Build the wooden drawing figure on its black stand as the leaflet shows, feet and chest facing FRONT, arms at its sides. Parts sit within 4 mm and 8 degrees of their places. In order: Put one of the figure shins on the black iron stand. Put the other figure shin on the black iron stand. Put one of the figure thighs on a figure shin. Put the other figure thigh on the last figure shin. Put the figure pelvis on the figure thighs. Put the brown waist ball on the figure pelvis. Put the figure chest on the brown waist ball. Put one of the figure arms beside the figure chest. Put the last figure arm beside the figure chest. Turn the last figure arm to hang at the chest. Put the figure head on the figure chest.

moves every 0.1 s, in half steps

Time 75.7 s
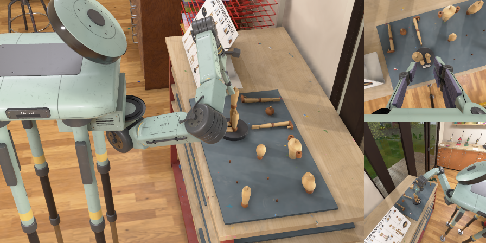C541 R540769601535593497487502401043e518738518

R492504406502530506504e465522435
R508516396500530504500e461530429
R516522390498530504500e457536427
R516524390498530504500e437520429
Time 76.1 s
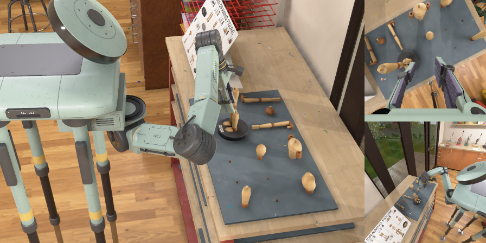C541 R542772579531594491466502406045e510744503

R516528392500530504503e421510431
R516528390500530504500e425518435
R516528394500528502500e423516445
R516532390500528502500e415508453
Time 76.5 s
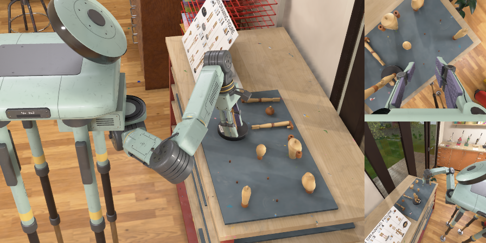C541 R545778556527595485447501415048e494748489

R516530392500526502500
R516532392500526502500
R516536396500526502503e434518469
R514538396500526502500e428504477
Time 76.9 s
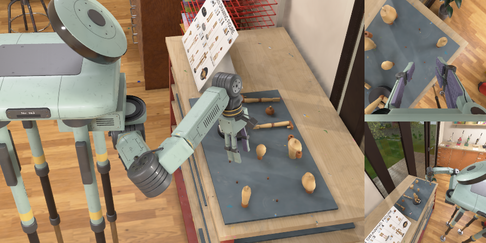C541 R548785534522596481432501426051e479752481

R512540400500522502500e440510481
R511544410500518502500
R511542434500514500500
R509532458
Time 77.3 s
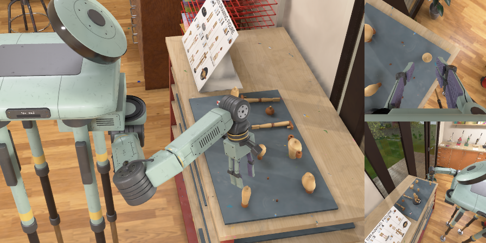C541 R550794517518596480424501435051e469756477

R504518480498504500500
hold
R500502500500500500500
hold
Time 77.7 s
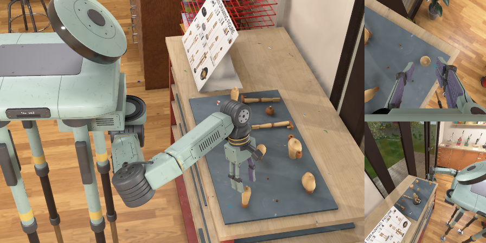C541 R551796516518596479423500436051e469757477

hold
hold
R502510498
R504524494
R506542490
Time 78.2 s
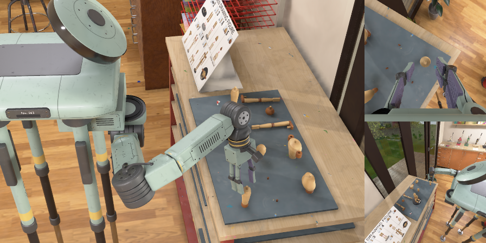C541 R551798515518596479423500436051e469758476

R508552488498500500500
R508544492
R506530494
R502516496
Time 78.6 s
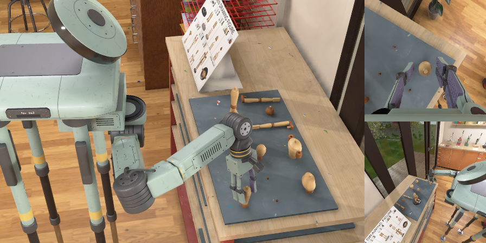C541 R553807513518596478423500436051e469762475

R500506498
hold
R500500500500500500464
hold
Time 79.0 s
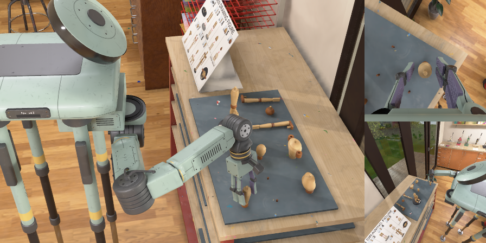C541 R553808513518596478423500436049e469763475

hold
hold
hold
hold
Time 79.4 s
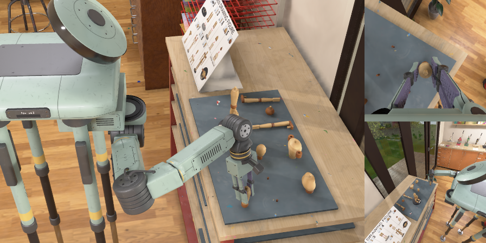C541 R553808513518596478423500436027e469763475

hold
hold
hold
hold
R500488500
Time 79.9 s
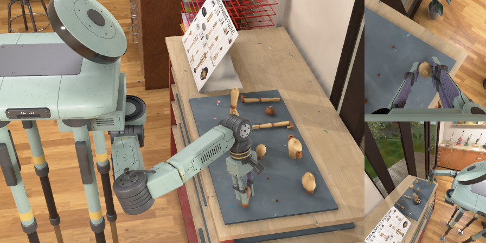C541 R553808513518596478423500436026e469763475

R500474502
R500462512
R500454528
R499450554
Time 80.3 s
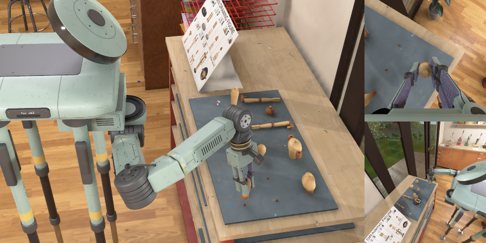C541 R552799517518596478423500436026e470759476

R499450578
R498454594
R498460598e561460535
R498462600
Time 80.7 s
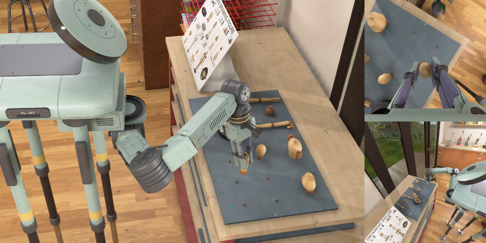C541 R552790536518596478423499436026e480749483

R498464602
R496464602
R496466602500500502500e561460557
R498466602e577482557
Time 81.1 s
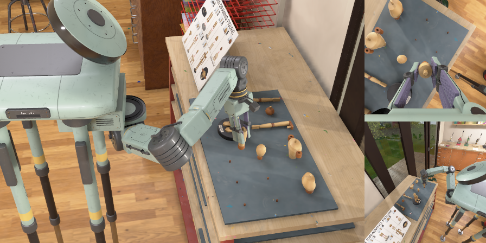C541 R551782558517596477423499436026e493740494

R498468602e575484561
R498468602e565476567
R496468604e571486575
R496472602e565490577
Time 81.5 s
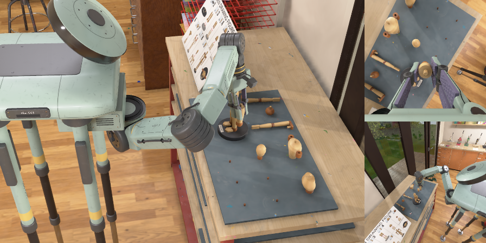C541 R551776580517596478423498436026e509736508

R498478600e551482581
R499484586e539482573
R497492570e535494559
R499508550e527504540
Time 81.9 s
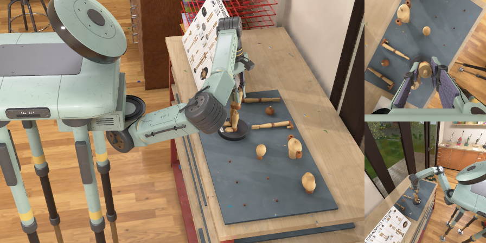C541 R550773597517596477423498436026e518733524

R501520532e530520524
R500526516e528530510
R500522504e522528502
R500514500e512518500
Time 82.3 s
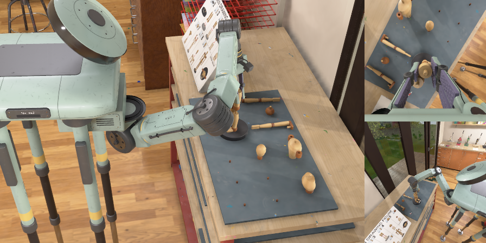C541 R550778600517596478423499436026e524738527

R500504500
hold
hold
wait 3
R500502500500500502500
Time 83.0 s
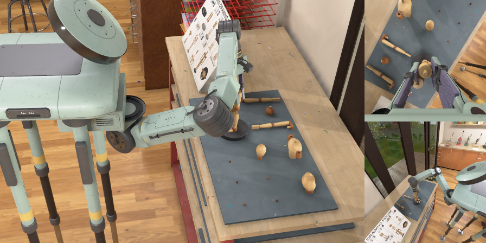C541 R550778600517596478423499436026e524739527

hold
R500504500
R500506500
R500510500
